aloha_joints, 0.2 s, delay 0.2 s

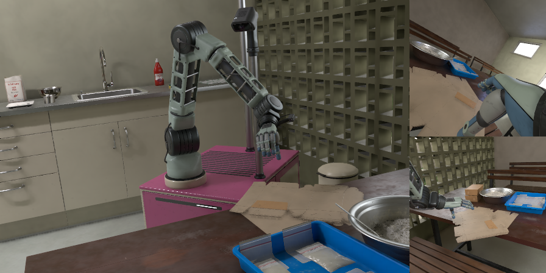R joints -51 17 29 122 81 -56 -35, 534 474 116, 37 31 -88, 90 13 43, 81, tips 13 -10 103, 18 89 104, 3 90 105, -11 90 102, -24 88 86. Camera 1699 931 478, -83 -51 -22, -50 86 -8
[-0.898, 0.297, 0.504, 2.133, 1.421, -0.973, -0.615, 1.00, 0.013, -0.010, 0.103, 0.018, 0.089, 0.104, 0.003, 0.090, 0.105, -0.011, 0.090, 0.102, -0.024, 0.088, 0.086]

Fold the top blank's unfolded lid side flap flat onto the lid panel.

[-0.924, 0.398, 0.524, 2.037, 1.460, -0.900, -0.852, 1.00, 0.013, -0.010, 0.103, 0.018, 0.089, 0.104, 0.003, 0.090, 0.105, -0.011, 0.090, 0.102, -0.024, 0.088, 0.086]
